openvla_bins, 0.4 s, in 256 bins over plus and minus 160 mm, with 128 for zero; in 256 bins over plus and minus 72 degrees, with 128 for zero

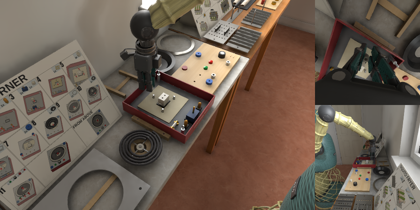R -38 -77 863, 0 68 74, 34 -69 64, 16. Camera 664, 1 -67 -74

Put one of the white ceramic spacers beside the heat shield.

135 142 139 128 127 127 24
